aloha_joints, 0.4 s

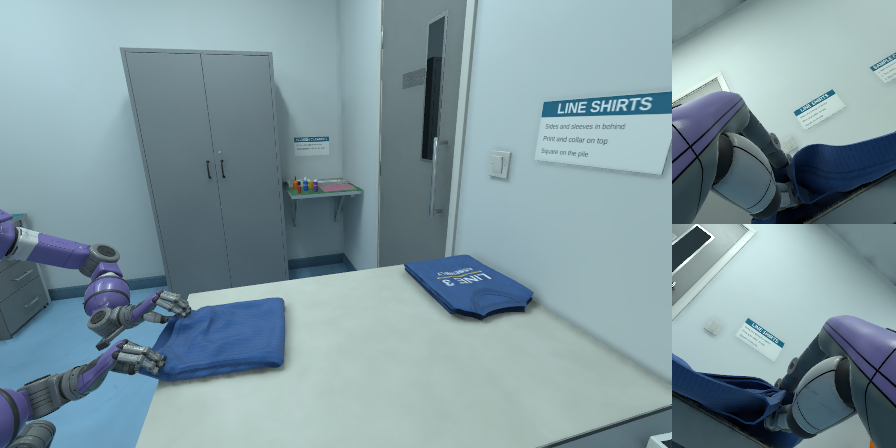R joints 84 41 -89 103 -60 -70 115, 622 -103 834, 92 7 -37, 37 3 93, 3, tips 15 34 126, 22 51 126, 3 52 126, -13 47 121. L joints 83 39 -89 103 -60 -70 113, 622 86 836, 93 -8 -37, -37 4 -93, 2, tips 15 -33 125, 22 -50 126, 6 -51 127, -13 -48 122. Torso joints 311. Base. Camera 935 -748 1334, 14 94 -30, 99 -15 -2
[1.452, 0.679, -1.548, 1.790, -1.053, -1.223, 1.976, 0.02, 0.015, -0.033, 0.125, 0.022, -0.050, 0.126, 0.006, -0.051, 0.127, -0.013, -0.048, 0.122, 1.458, 0.718, -1.559, 1.800, -1.053, -1.221, 2.007, 0.03, 0.015, 0.034, 0.126, 0.022, 0.051, 0.126, 0.003, 0.052, 0.126, -0.013, 0.047, 0.121, 0.311, 0.000, 0.000, 0.000]

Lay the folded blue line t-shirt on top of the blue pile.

[1.488, 0.703, -1.515, 1.871, -0.918, -1.202, 1.874, 0.00, 0.020, -0.074, 0.104, 0.018, -0.027, 0.114, 0.005, -0.036, 0.119, -0.012, -0.046, 0.121, 1.512, 0.750, -1.547, 1.881, -0.918, -1.195, 1.925, 0.00, 0.021, 0.078, 0.103, 0.019, 0.026, 0.113, 0.005, 0.039, 0.119, -0.013, 0.047, 0.121, 0.312, 0.000, 0.000, 0.000]
